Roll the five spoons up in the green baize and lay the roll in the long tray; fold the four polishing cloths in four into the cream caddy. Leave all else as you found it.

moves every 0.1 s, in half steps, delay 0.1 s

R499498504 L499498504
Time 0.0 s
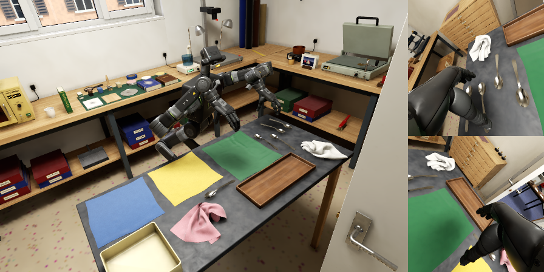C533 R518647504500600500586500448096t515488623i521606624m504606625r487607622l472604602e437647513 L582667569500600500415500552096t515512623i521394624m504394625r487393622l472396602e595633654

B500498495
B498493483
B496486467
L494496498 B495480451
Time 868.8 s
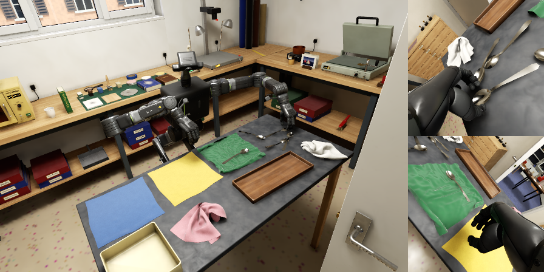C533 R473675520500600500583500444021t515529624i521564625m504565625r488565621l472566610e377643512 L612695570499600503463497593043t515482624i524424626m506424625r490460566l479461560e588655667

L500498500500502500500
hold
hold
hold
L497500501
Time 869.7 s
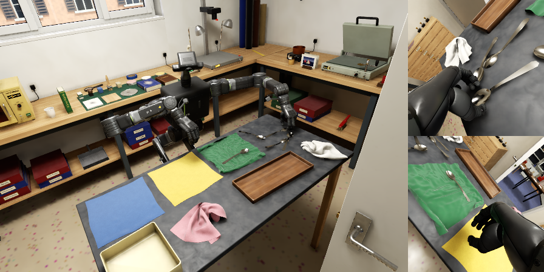C533 R473675520500600500583500444021t515529624i521564625m504565625r488565621l472566610e377643512 L612696570499600504464496593043t515482624i524424626m506424625r490460566l479461560e588655667

L499512504
L499510504
L497510501
L497508501
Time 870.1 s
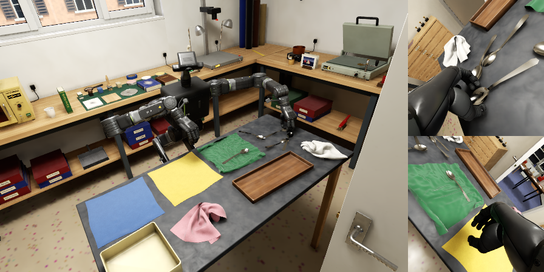C533 R473675520500600500583500444021t515529624i521564625m504565625r488565621l472566610e378643512 L612698570499600504464496593043t515482624i524424626m506424625r490460566l479461560e588656667

L497506501
L497502501
hold
hold
Li499500500
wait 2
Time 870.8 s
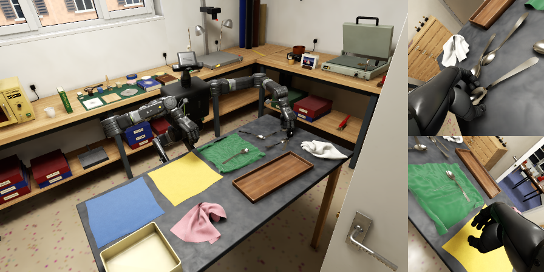C533 R473675520500600500583500444021t515529624i521564625m504565625r488565621l472566610e378643512 L612700570499600503464497593042t515482624i524424626m506424625r490460566l479461560e588656667

Lt500496500i500506500m500505500
hold
Lt500496500i500506500m500505500
Lt500496500i500506500m500505500
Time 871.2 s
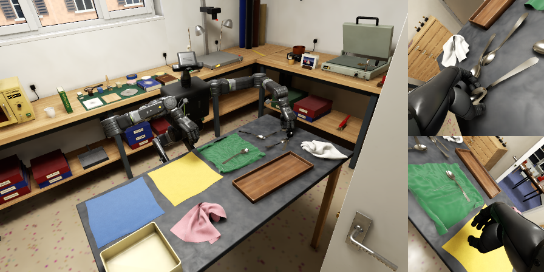C533 R473675520500600500583500444021t515529624i521564625m504565625r488565621l472566610e378643512 L612700570499600503464497593035t515479624i524429626m506428625r490460566l479461560e588656667

Li500506500m500505500
Lt500501500i500502500m500501500
Lt500492499i500504499m500503499r500500499l500500499
Lt501484496i499506497m500506497r500500497l500500497
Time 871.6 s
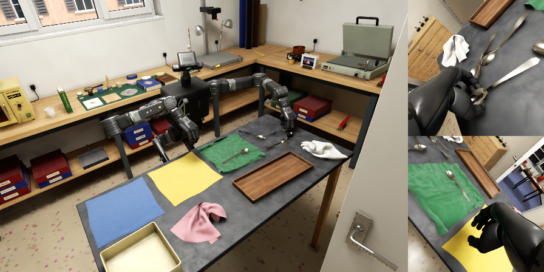C533 R473675520500600500583500444021t515529624i521564625m504565625r488565621l472566610e377643512 L612700570499600503464496593033t515479624i524432626m506431626r490460566l479461560e588656667

Lt502478494i499509497m500509496l501500497
Li499510497m500510497r500500497
Lt501491498r500500497l501499497
Lt500496500i500505500m500504500
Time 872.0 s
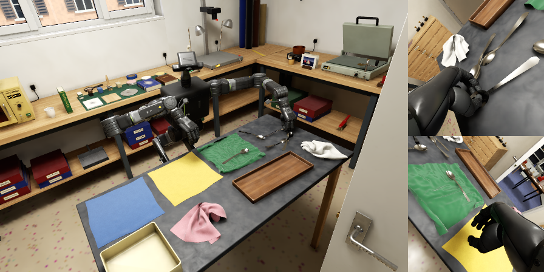C533 R473675520500600500583500444021t515529624i521564625m504565625r488565621l472566610e378643512 L612700570499600504464496593003t517459619i523441623m506440622r490460563l479461557e588656667

Lt500496500i499504500m500503500r500500497
Lt499501501i500502500m500502500r500499497l500500498
Lt499499501i500503500m500503500l500500498
Lt500497499i500504499r500499497l500499498
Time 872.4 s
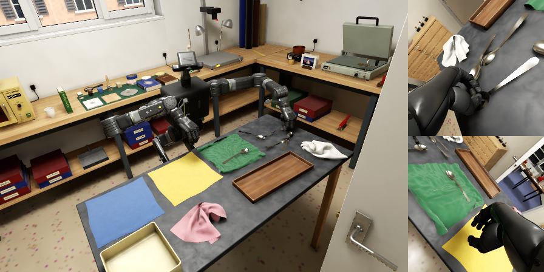C533 R473675520500600500583500444021t515529624i521564625m504565625r488565621l472566610e377643512 L612700570499600503464496593001t516459621i523443624m506442623r490460559l479460553e588656667

Lt501495498i499505499m500504499l500499498
Lt501492497i499505498m500504498r500499498
Lr500499499l500499499
Lt501491497i499506498m499505498
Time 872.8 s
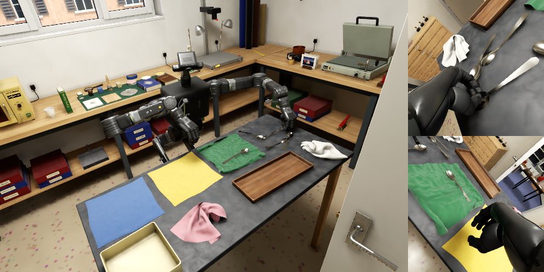C533 R473675520500600500583500444021t515529624i521564625m504565625r488565621l472566610e378643512 L612700570499600504464496593000t516458620i523445624m506444623r490459557l478459551e588656667

Li499507498r500499499
Lm499506498r500499499
Lt502491497
Lt502490497i499507498r499499500
hold
